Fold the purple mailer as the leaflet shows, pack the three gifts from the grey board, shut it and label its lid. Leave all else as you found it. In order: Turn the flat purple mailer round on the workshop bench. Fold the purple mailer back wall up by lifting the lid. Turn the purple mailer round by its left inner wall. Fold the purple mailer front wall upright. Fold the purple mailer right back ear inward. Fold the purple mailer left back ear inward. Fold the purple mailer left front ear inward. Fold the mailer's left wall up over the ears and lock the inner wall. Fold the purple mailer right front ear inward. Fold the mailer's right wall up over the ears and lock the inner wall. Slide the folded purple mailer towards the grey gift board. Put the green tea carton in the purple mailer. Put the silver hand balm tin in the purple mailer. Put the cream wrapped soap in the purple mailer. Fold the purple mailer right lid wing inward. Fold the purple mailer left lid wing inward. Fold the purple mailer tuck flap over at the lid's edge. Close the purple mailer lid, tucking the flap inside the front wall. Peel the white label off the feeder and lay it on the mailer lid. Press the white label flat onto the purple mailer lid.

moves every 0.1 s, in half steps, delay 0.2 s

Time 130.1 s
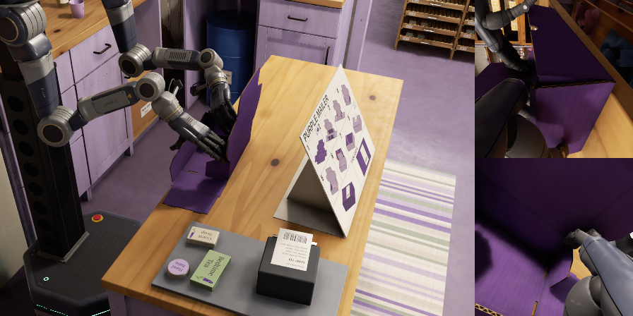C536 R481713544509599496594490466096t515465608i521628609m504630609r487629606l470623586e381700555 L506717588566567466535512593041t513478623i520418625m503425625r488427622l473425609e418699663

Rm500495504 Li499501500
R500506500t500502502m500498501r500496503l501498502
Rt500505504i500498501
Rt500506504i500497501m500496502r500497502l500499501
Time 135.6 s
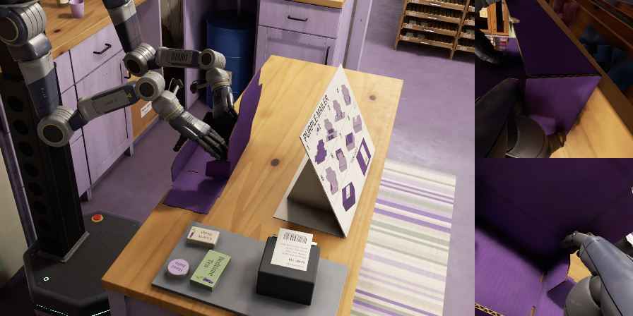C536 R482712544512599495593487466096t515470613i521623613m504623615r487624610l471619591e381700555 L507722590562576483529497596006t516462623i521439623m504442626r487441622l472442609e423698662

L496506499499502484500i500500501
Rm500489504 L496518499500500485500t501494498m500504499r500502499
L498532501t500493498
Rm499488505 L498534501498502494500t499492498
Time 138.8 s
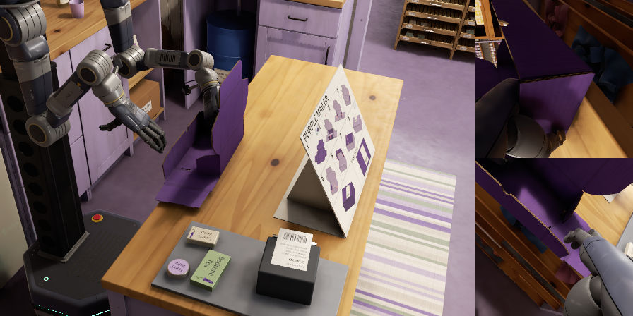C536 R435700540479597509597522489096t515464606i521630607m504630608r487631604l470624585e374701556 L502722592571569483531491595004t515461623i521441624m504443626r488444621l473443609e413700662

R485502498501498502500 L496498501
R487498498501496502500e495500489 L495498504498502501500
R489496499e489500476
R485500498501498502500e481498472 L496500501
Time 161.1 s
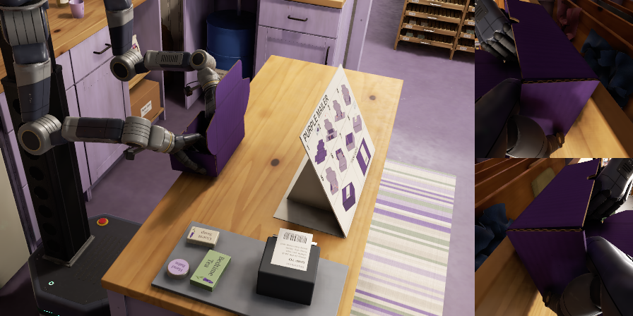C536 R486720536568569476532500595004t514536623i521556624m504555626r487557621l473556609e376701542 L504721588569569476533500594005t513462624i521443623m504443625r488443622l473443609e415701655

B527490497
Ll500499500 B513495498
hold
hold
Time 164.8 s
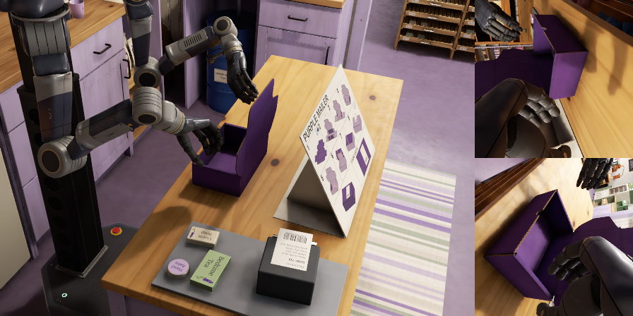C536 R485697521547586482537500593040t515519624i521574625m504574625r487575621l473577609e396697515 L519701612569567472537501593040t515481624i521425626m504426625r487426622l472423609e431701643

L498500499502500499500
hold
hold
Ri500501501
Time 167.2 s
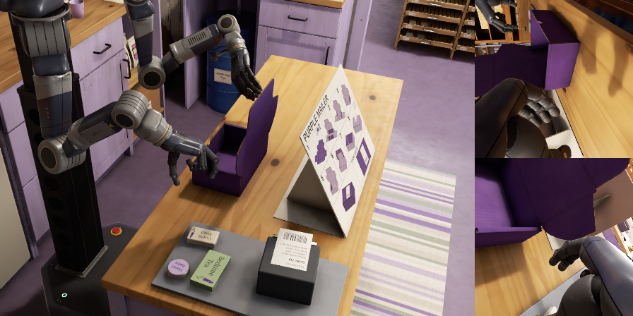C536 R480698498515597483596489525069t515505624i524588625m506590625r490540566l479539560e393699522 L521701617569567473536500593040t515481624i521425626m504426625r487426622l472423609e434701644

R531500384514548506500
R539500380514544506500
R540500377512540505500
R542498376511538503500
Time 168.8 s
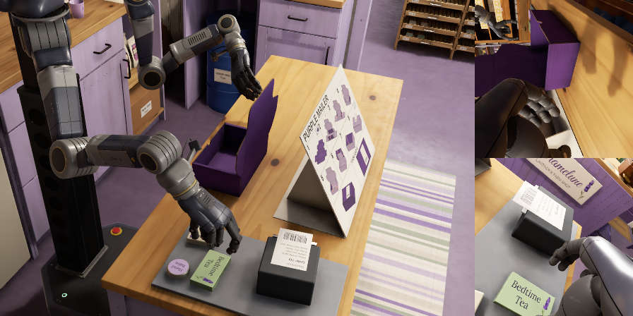C536 R494703449500600500592500461069t515505624i524588625m506589625r490540566l479539560e410682495 L521701617569567473536500593040t515481624i521425626m504426625r487426622l472423609e434701644

R498568501499500498500
R499548502
R499526502
R499508502500500500500
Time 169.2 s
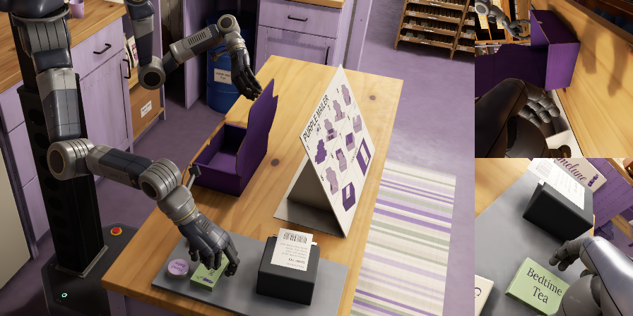C536 R494719449500600500592500461069t515505624i524588625m506589625r490540566l479539560e407687500 L521701617569567473536500593040t515481624i521425626m504426625r487426622l472423609e434701644

hold
hold
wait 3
R499496502
hold
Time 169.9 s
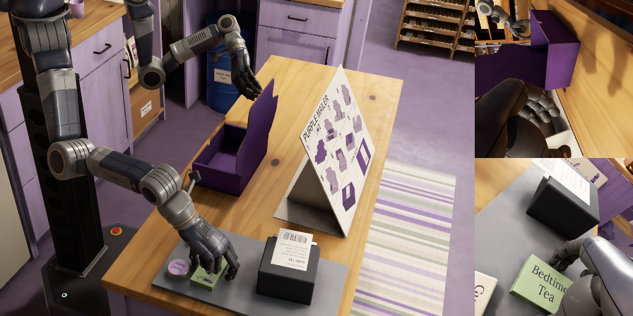C536 R494721449500600500592500461069t515505624i524588625m506589625r490540566l479539560e407687501 L521701617569567473536500593040t515481624i521425626m504426625r487426622l472423609e434701644

hold
Rt500502500i500498500m500498500
Rt500505500i500495500m500495500
Rt500505500i500495500
Rt500505500i500495500m500495500
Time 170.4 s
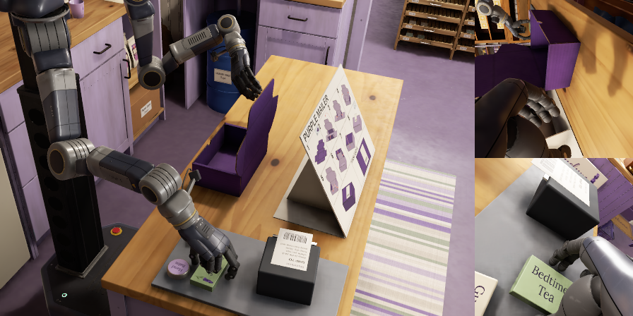C536 R494721449500600500592500461067t515505624i524587625m506588625r490540566l479539560e407687501 L521701617569567473536500593040t515481624i521425626m504426625r487426622l472423609e434701644

Rt500505500i500495500m500495500
Rt500505500i500495500m500495500
Rt500504500i500495500m500495500
R498498501t500499500i499500500m500495500
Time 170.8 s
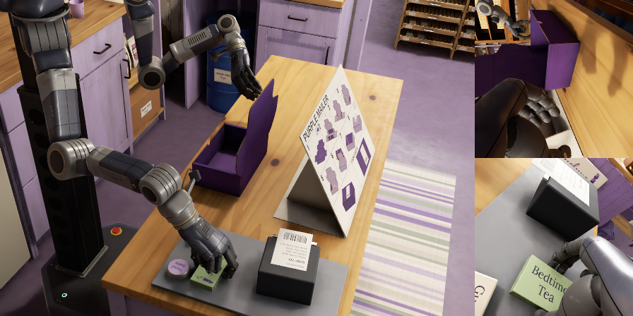C536 R494721449500600500592500461054t515512624i524581625m506582625r490540566l479539560e407687501 L521701617569567473536500593040t515481624i521425626m504426625r487426622l472423609e434701644

Rt500501500i499499500m501500500
Rt501508500i499497500m500499500r500500499l500500499
Rt501515498i500494499m500496499r500500497l500500497
Rt501516498i500493499m500494499
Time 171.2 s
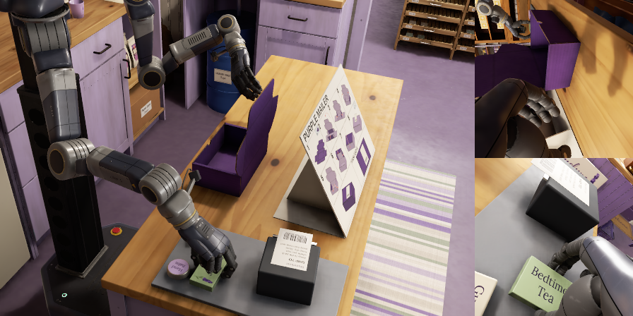C536 R494721449500600500592500461053t515511624i523579625m506579625r490540566l479539560e407687501 L521701617569567473536500593040t515481624i521425626m504426625r487426622l472423609e434701644

Rt501515498i500491499m500492498r500500497l501500497
Rr500500497
Rr500500497l501501498
Ri499491499r500500497l500500498
hold
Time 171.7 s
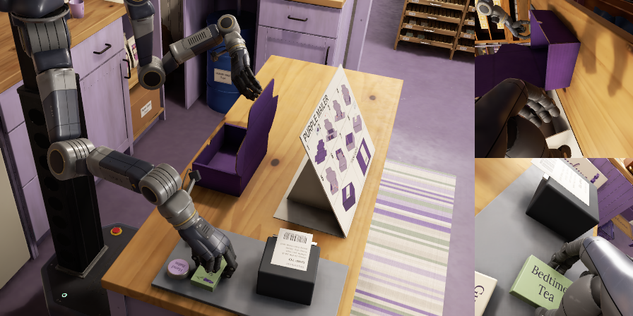C536 R494721449500600500592500461049t515514624i524579625m507579625r490540562l479539556e407687501 L521701617569567473536500593040t515481624i521425626m504426625r487426622l472423609e434701644

Rr500501497l500500498
hold
hold
Rr499501498l500501499
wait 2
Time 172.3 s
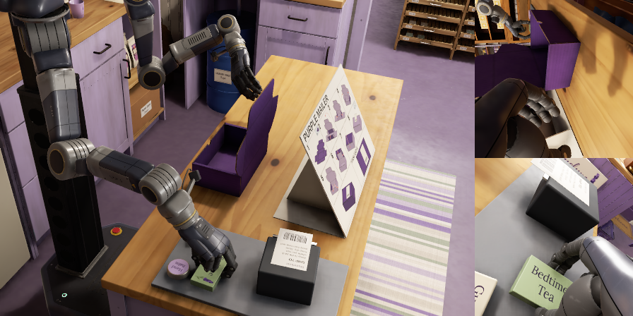C536 R494721449500600500592500461049t515514624i524578625m507579625r490541557l479540552e407687501 L521701617569567473536500593040t515481624i521425626m504426625r487426622l472423609e434701644

R498454501r500501499l500501499
R496410501
R496398501
R493408511502498501500
R481440541502484501500
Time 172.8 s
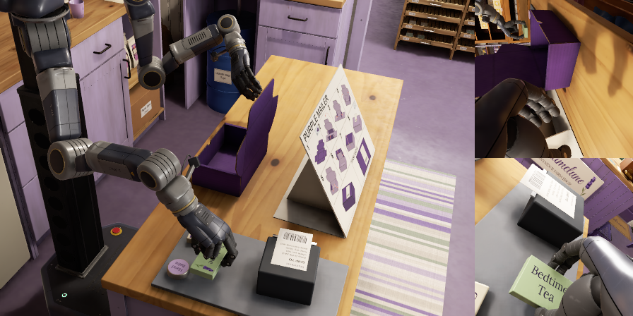C536 R493709449500600499592499461049t515514624i524578625m507579625r490542556l478542551e408685498 L521701616569567473536500593040t515481624i521425626m504426625r487426622l472423609e434701644

R465476578500470500500
R452494611500458500500e460536533
R448496631500450500500e458536540
R455498639500444500500
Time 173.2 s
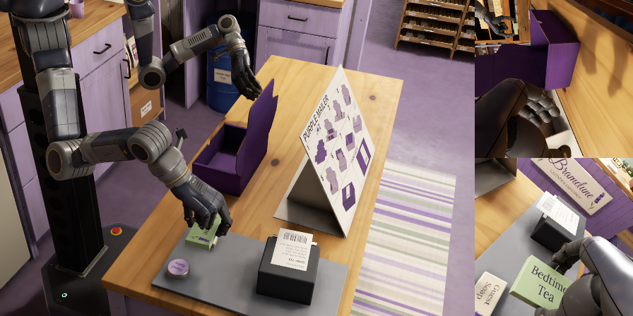C536 R488698461500600500597500475049t515514624i524578625m507579625r490542556l478542551e407685498 L521701616569567473536500593040t515481624i521425626m504426625r487426622l472423609e434701644

R464498643501440502500
R484500639502438501500
R508500636502436501500
R534502632502436501500
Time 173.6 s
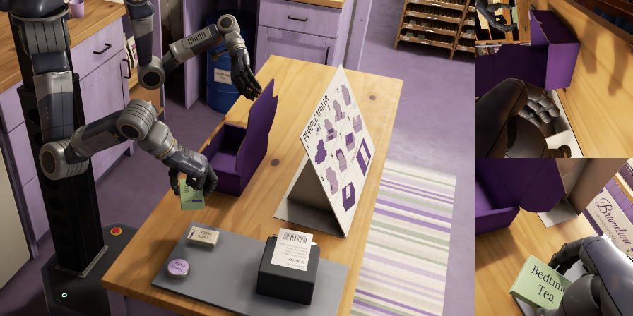C536 R479697491500600499598500518049t515514624i524578625m507579625r490542556l478542551e399693507 L521701617569567473536500593040t515481624i521425626m504426625r487426622l472423609e434701644

R556500627500436500500
R564500627500436500500
R567500630502438499500e580462482
R566502628502440499500
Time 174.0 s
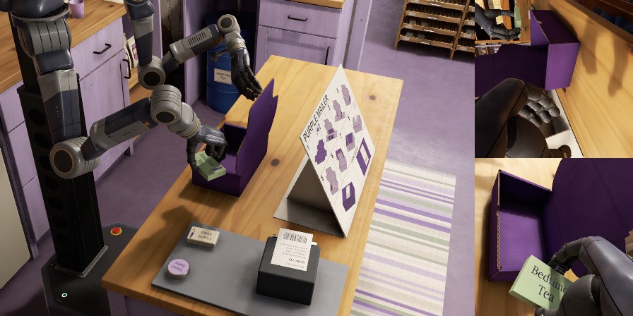C536 R488698519500600499578501562049t515514624i524578625m507579625r490542556l478542551e406691508 L521701617569567473536500593040t515481624i521425626m504426625r487426622l472423609e434701644

R560502620502444499500
R544502591502458499500
R528510558501474498500
R514544527501488498500
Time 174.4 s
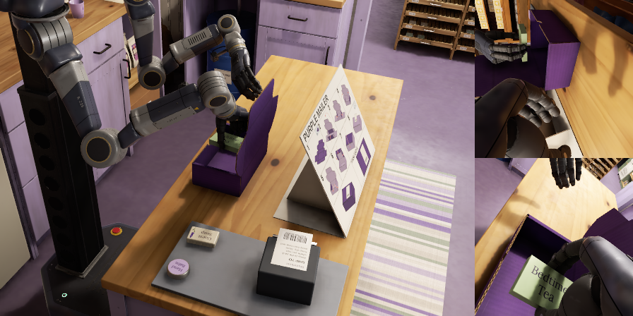C536 R502698546499600499544501590049t515514624i524578625m507579625r490542556l478542551e425682506 L522701617569567473536500593040t515481624i521425626m504426625r487426622l472423609e434701644

R502580508
R498592499
R498584499
R498562499
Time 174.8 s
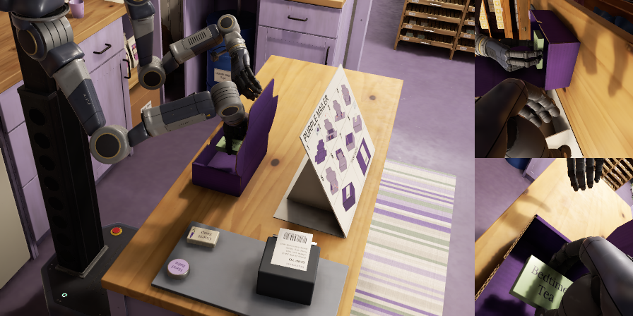C536 R505710552499600500536500593049t515514624i524578625m507579625r490542556l478542551e429682510 L521701617569567473536500593040t515481624i521425626m504426625r487426622l472423609e434701644

R498540501
R498518501
R498504501
hold
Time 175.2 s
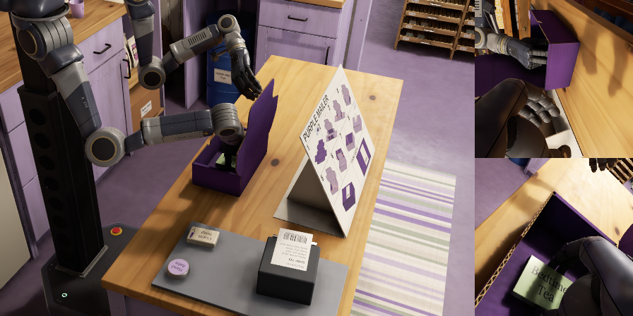C536 R505723551500600500537500593049t515514624i524578625m507579625r490542556l478542551e425686513 L521701617569567473536500593040t515481624i521425626m504426625r487426622l472423609e434701644

hold
Rt501508500i500496500m500497500
Rt501500500i500499500m500499500
Rt500499500i500502500m500501500
Rt500498500i500503500m500503500
Rt500497500i500504500m500504500
Rt500494500i500507500m500507500r500499502l500499501
Rr500497503l501497503
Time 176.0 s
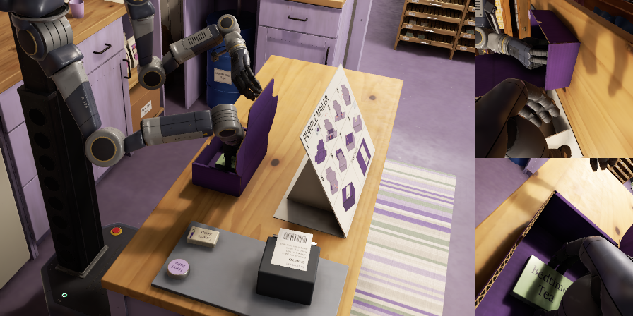C536 R505723551500600500537500593055t515511624i524581625m507581625r490542556l478542551e425686513 L521701617569567473536500593040t515481624i521425626m504426625r487426622l472423609e434701644

Rt500497500r500499506l501498505
Rr500499504l500499503
Rr500500503l500500502
Rr500500502l500500502
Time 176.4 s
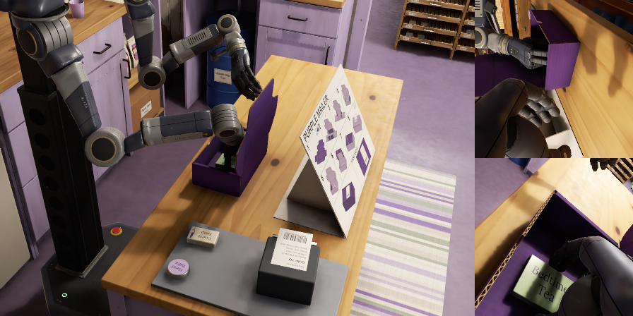C536 R505723551500600500537500593066t515506624i524587625m507587625r490540561l479539555e425686513 L521701617569567473536500593040t515481624i521425626m504426625r487426622l472423609e434701644

Rr500500502
R496480499r500500502l501500502
R494448502r500500502l501500502e510486484
R489418504r500500502
R477400507r500500502l500500501
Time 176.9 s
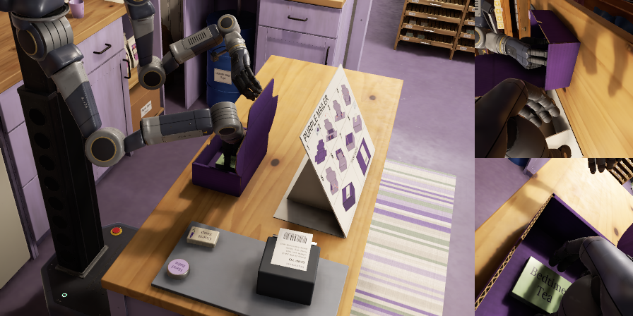C536 R505720551500600500537500593066t515506624i524587625m507587625r490540564l479539558e425686513 L521701617569567473536500593040t515481624i521425626m504426625r487426622l472423609e434701644

R463416482500510500500l500500501
R452452433500532500500
R446478397501548502500
R444486385501552502500
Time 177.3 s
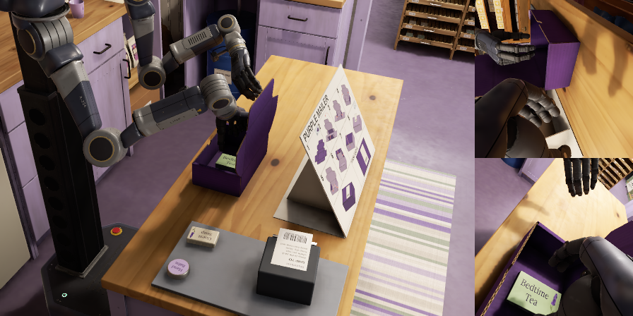C536 R499702548501600500543500590066t515506624i524587625m507587625r490540566l479539559e425683509 L522701617569567473536500593040t515481624i521425626m504426625r487426622l472423609e434701644

R447488387500552500500
R451490387500552500500
R454494389501552502500
R456496390499552502500
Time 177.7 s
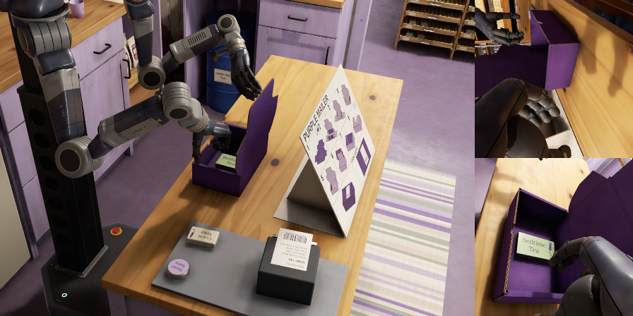C536 R487698523501600500575499567066t515506624i524587625m507587625r490540566l479539560e409691508 L521701617569567473536500593040t515481624i521425626m504426625r487426622l472423609e434701644

R460498389498550501500e466506498
R465500385498550501500
R471500383498550501500
R479500383500550500500
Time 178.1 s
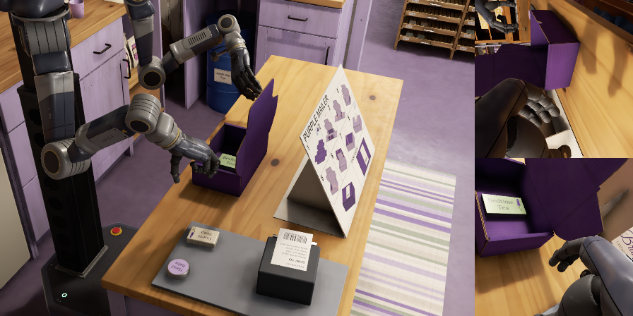C536 R478698498500600500595500532066t515506624i524587625m507587625r490540566l479539560e400694509 L521701617569567473536500593040t515481624i521425626m504426625r487426622l472423609e434701644

R489500380500550500500
R494500378498548501500
R498502375498548501500
R502504376498550501500
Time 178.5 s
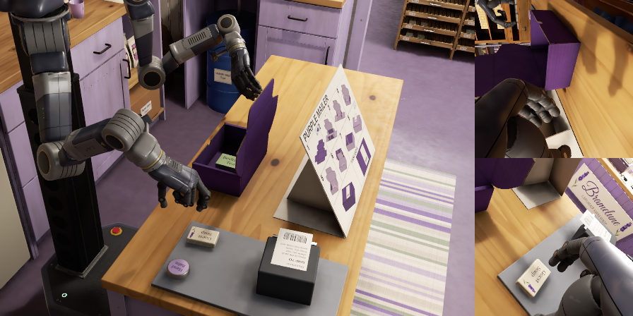C536 R475698472500600501600500494066t515506624i524587625m507587625r490540566l479539560e398692506 L521701617569567473536500593040t515481624i521425626m504426625r487426622l472423609e434701644

R502502405498538501500e509476468
R502498458498516499500
hold
hold
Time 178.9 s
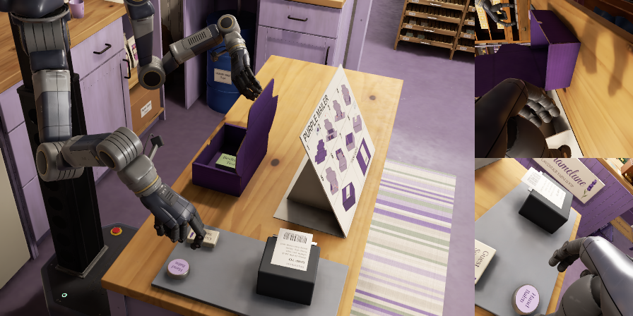C536 R475699448500600501593501464066t515506624i524587625m507587625r490540566l479539560e400687498 L521701616569567473536500593040t515481624i521425626m504426625r487426622l472423609e434701644

hold
R499500502500500500500
R499502502
R499502502
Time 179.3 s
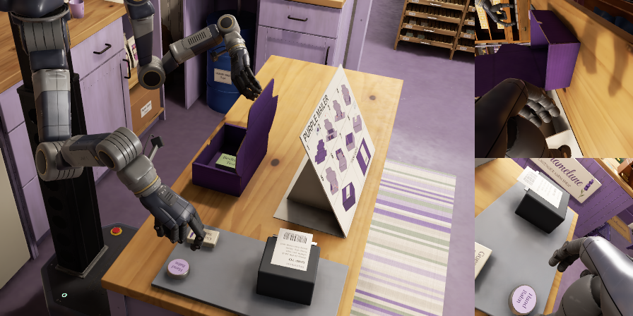C536 R475699448500600500593500464066t515506624i524587625m507587625r490540566l479539560e400687498 L521701617569567473536500593040t515481624i521425626m504426625r487426622l472423609e434701644

hold
hold
R498534501
R496568499
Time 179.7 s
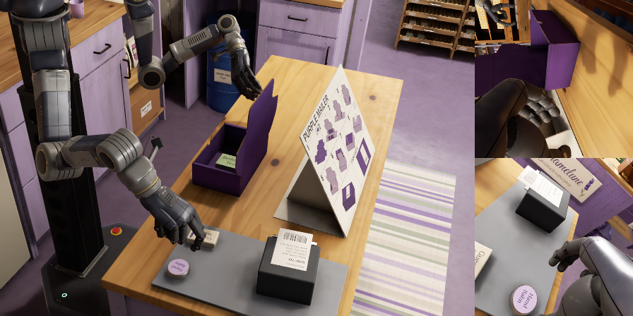C536 R475699448500600500593500464066t515506624i524587625m507587625r490540566l479539560e400687498 L521701616569567473536500593040t515481624i521425626m504426625r487426622l472423609e434701644

R496580499
R498576501
R498560501
R499540502
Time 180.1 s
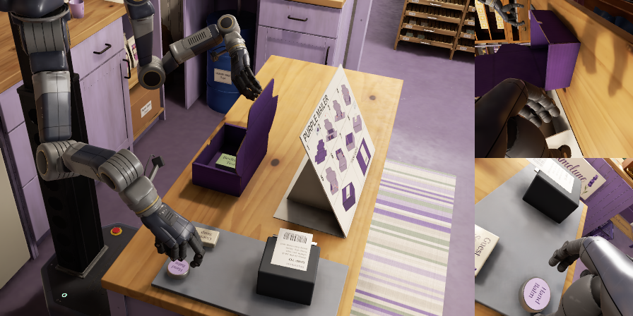C536 R475714448500600500593500464066t515506624i524587625m507587625r490540566l479539560e398691503 L521701617569567473536500593040t515481624i521425626m504426625r487426622l472423609e434701644

R499520502
hold
hold
hold
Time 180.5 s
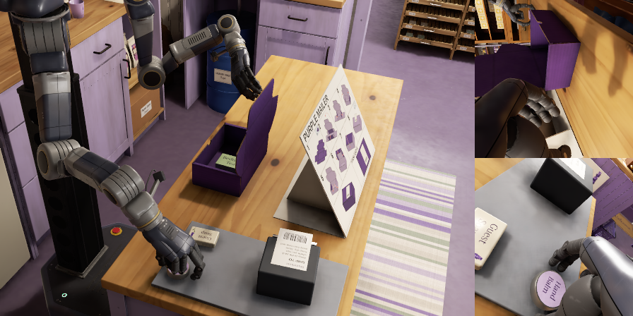C536 R475722448500600500593500464066t515506624i524587625m507587625r490540566l479539560e397693507 L521701617569567473536500593040t515481624i521425626m504426625r487426622l472423609e434701644

hold
hold
R498496501
hold
R498496501
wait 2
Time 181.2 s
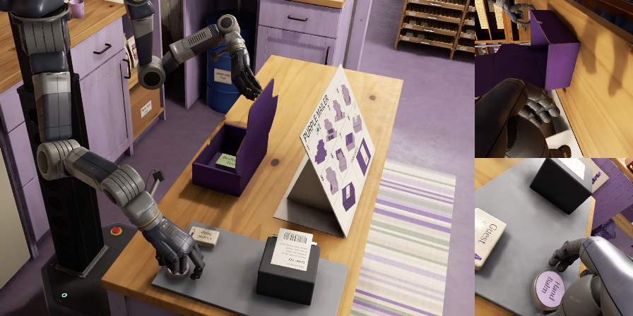C536 R475721448500600500593500464066t515506624i524587625m507587625r490540566l479539560e397693507 L521701617569567473536500593040t515481624i521425626m504426625r487426622l472423609e434701644

Rt500504500i500496500m500496500
Rt500505500i500495500m500495500
Ri500495500m500495500
Rt500504500i500495500m500495500
Rt500504500i500495500m500495500
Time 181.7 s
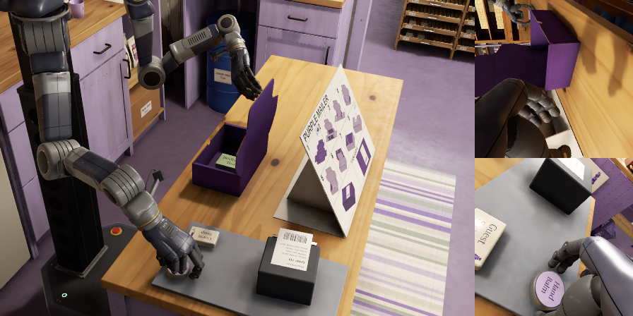C536 R475721448500600500593500464059t515510624i524583625m507583625r490540566l479539560e397692507 L521701617569567473536500593040t515481624i521425626m504426625r487426622l472423609e434701644

Rt500504500i500495500m500495500
Rt500504500i500495500m500495500
Rt500504500i500495500m500495500
Rt499500500i499500500m499500500
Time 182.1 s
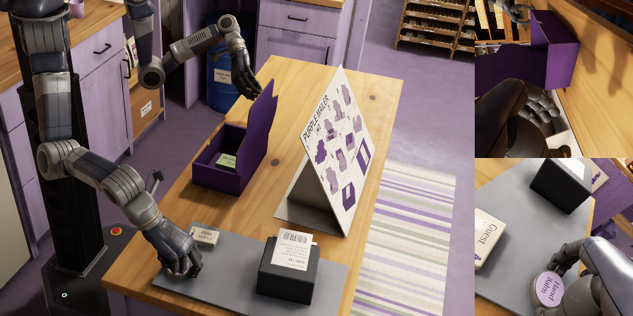C536 R475721448500600500593500464049t515514625i524578625m507577625r490540566l479539560e397692507 L521701617569567473536500593040t515481624i521425626m504426625r487426622l472423609e434701644

Rt500509499i499497499m500498499r500500499l500500499
Rt501517497i499493498m500494498r500500497l501500497
Rt502523496i499489499m500490498
Rt502521496i499489498r500500497l501501497
Rt502522496i499487498m499488497r500500497l501500497
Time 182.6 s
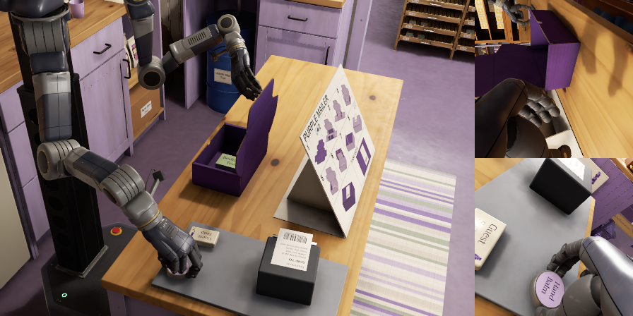C536 R475721448500600500593500464046t515515624i524576625m506576625r490540565l479539558e397692507 L521701617569567473536500593040t515481624i521425626m504426625r487426622l472423609e434701644

Rr500500497l500500498
Rm500489497r500500497l500500498
hold
Rr500501497l500501498
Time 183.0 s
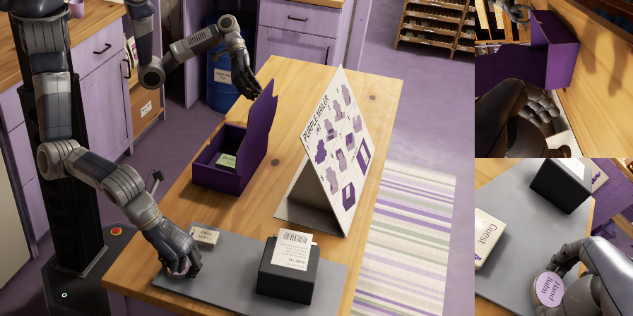C536 R475721448500600500593500464045t515516624i524576625m506575625r490540561l479539555e397692507 L521701617569567473536500593040t515481624i521425626m504426625r487426622l472423609e434701644

hold
hold
Rr499501499l500501499
hold
hold
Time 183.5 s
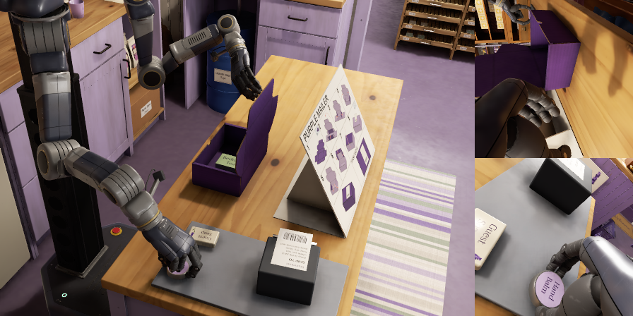C536 R475721448500600500593500464045t515516624i524575625m506575625r490541557l478541552e397692507 L521701617569567473536500593040t515481624i521425626m504426625r487426622l472423609e434701644

R498454501r500501499l500501499
R496410501
R497398503
R497408511e509476462
R498442542
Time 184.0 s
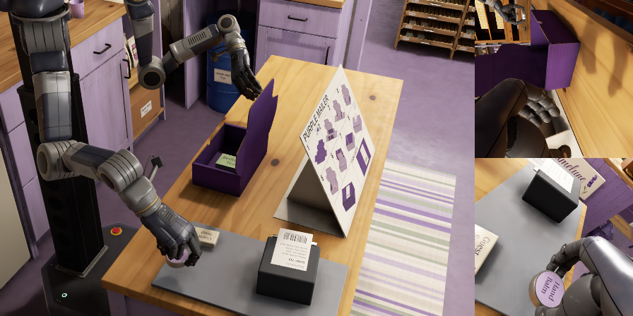C536 R475709448500600500593500464045t515516624i524575625m506575625r490542556l478542551e398691504 L521701616569567473536500593040t515481624i521425626m504426625r487426622l472423609e434701644

R499476578
R500494615
R502496637
R507496646
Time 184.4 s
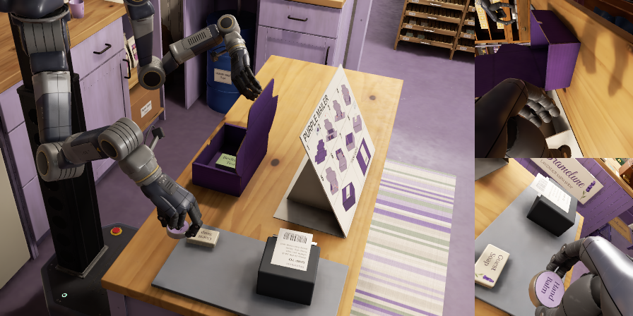C536 R474698460500600500593500463045t515516624i524575625m506575625r490542556l478542551e399690503 L521701616569567473536500593040t515481624i521425626m504426625r487426622l472423609e434701644

R513498645
R524498639
R533498636
R545500633e528496502
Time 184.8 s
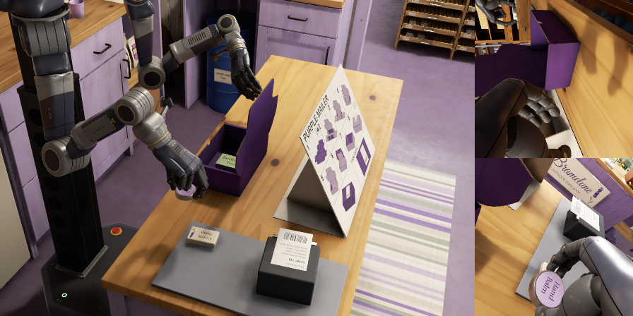C536 R477698492500600500593500463045t515516624i524575625m506575625r490542556l478542551e397697517 L521701617569567473536500593040t515481624i521425626m504426625r487426622l472423609e434701644

R555500632
R561500630
R561500630
R561498630
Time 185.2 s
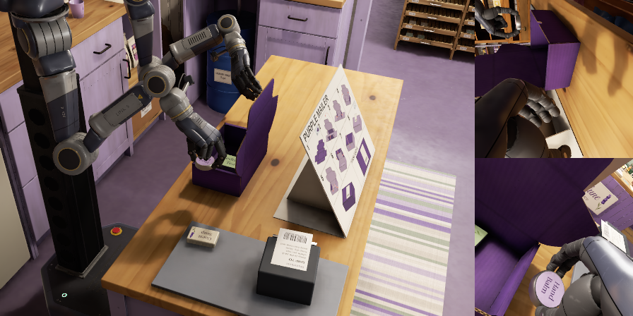C536 R488698521500600499593500464045t515516624i524575625m506575625r490542556l478542551e403697519 L521701617569567473536500593040t515481624i521425626m504426625r487426622l472423609e434701644

R560498628
R556500621e587462524
R550500608e576462529
R536500577
